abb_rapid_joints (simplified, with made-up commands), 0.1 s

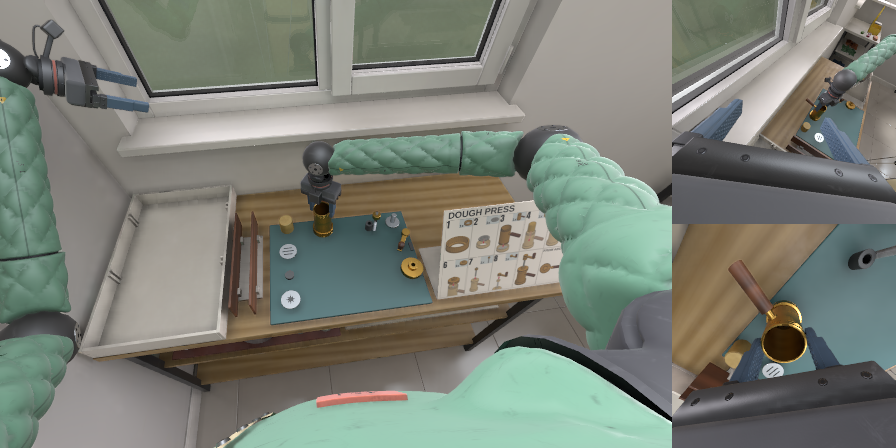R joints 64 38 -90 99 -113 77 103, 730 -130 117, 0 0 -100, -63 -77 0, 57. L joints 39 24 -4 96 -101 93 -43, 867 254 484, 28 -81 -51, -95 -31 -2, 110. Torso joints 919. Camera 137 -18 849, 58 -15 -80, -25 -97 0
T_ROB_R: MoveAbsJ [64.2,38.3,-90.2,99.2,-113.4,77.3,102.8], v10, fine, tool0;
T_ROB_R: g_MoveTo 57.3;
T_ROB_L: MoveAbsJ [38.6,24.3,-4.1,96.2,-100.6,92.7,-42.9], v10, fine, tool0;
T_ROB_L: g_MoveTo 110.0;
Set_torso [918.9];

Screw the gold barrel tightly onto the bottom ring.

T_ROB_R: MoveAbsJ [61.2,38.2,-86.8,98.8,-115.2,79.0,129.8], v150, fine, tool0;
T_ROB_R: g_MoveTo 47.0;
T_ROB_L: MoveAbsJ [38.6,24.2,-4.1,96.2,-100.7,92.7,-43.0], v10, fine, tool0;
